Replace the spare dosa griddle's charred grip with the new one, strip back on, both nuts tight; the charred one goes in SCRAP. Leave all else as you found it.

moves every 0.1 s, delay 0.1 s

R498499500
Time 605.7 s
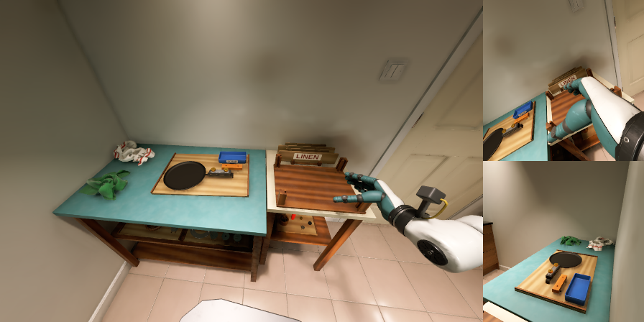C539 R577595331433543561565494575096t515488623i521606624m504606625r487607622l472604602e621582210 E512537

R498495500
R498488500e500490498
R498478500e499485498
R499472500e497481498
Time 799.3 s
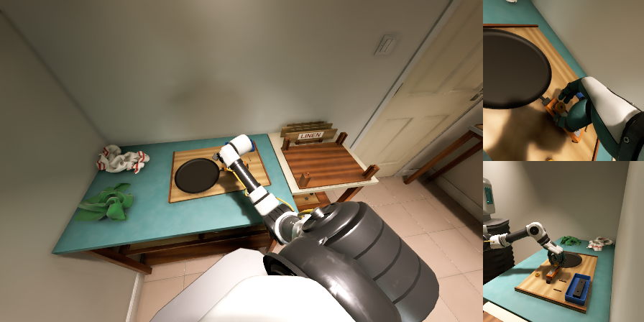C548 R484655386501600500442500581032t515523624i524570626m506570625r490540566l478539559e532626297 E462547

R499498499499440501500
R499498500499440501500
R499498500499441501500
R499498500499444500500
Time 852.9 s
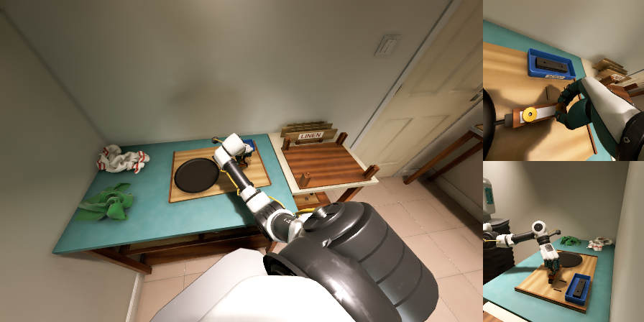C548 R501655392499600499550501587017t515530624i523562625m505563624r490543556l478542551e525625299 E462547

R503498499500562499500
R504498498500563499500
R504498498500556499500
R504497497500546499500t501515496
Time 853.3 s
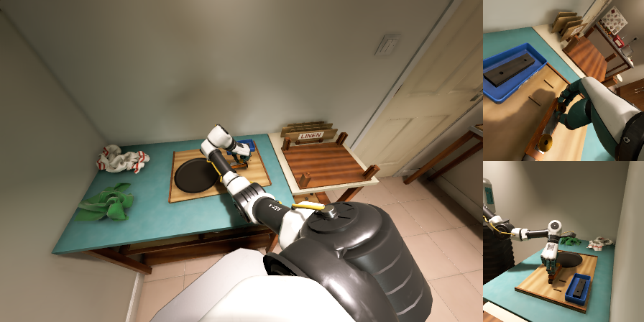C548 R501655392500600500599500516017t514530624i523562625m505563624r490543556l478542551e506610312 E462547

R503497497500531499500t501507498i500498499m500498499
R503498498500517500500t501500500i500501500m500501500
R502498498t501498500i500503500m500502500
R502497498500498501500t501496500i500505500m500504500
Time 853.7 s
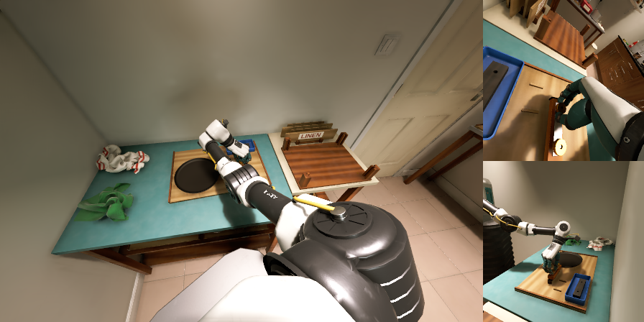C548 R502655392500600500599500486021t514528624i523563625m505564624r490543556l478542551e502602318 E462547

R501497499500488500500t501496500i500506501m500505501r500498502l500499502
R500498499500477500500t501496500i500505501m500505501r500499504l501498503
R499498499500463500500m501503501r500498507l501498506
R499498498500452500500i500502500m501502500l500499504
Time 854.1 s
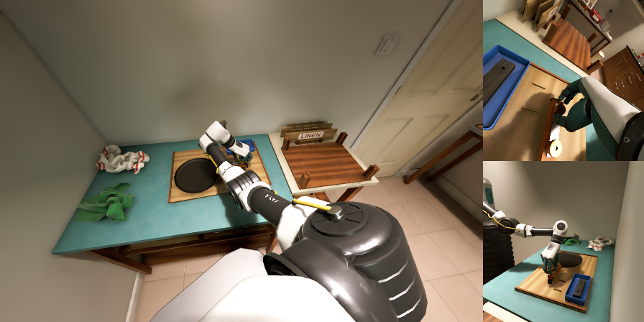C548 R502655392500600500600500506030t515524624i523569625m505569625r490542558l478540553e503606315 E462547

R499498498500444500500r500500503
R499498498500440500500r500500502l500500502
R499498498500439500500r500500502
R499498499500438500500t500501500
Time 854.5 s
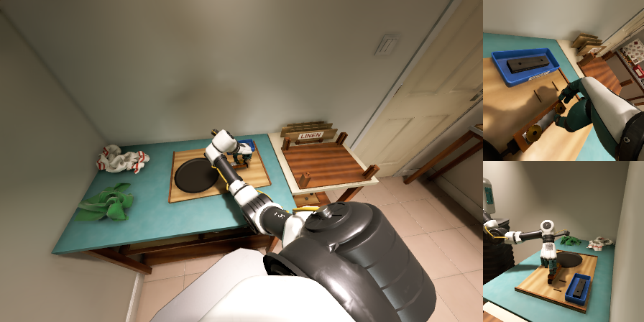C548 R501655392500600500570500571032t515523624i523570625m506570625r490541563l478540557e515621303 E462547

R499498499500438500500r500500502l501500501
R499498499500439500500l501500501
R499498499500439501500r500499501
R499498499500440501500r500499501
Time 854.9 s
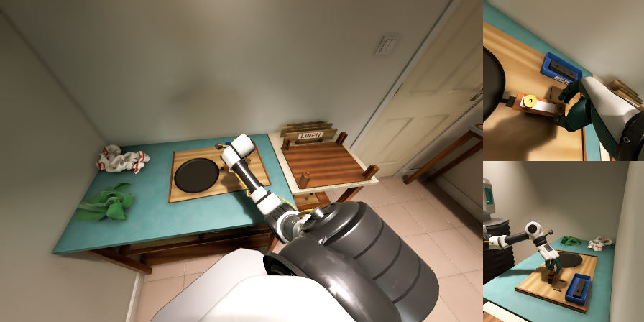C548 R501655392501600500487501599032t515523624i523570625m506570625r490541566l479539559e539625298 E462547

R499498499500442501500
R498498499500444501500
R498498499499446501500
R499498499499446501500
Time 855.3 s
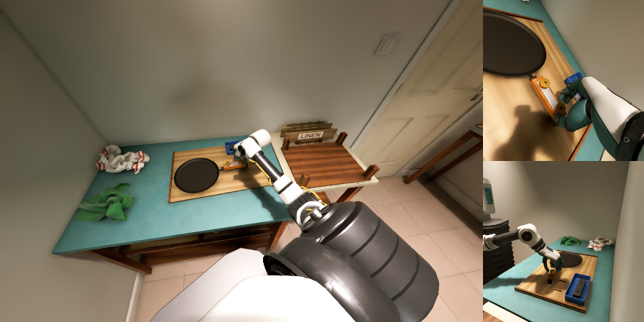C548 R500655392501600500429500570032t515523624i523570625m506570625r490540566l479540559e551620303 E462547

R499498500499447501500
R499498500499447501500
R499498500499447501500
R499498499500449500500t500502500i500499500m500499500
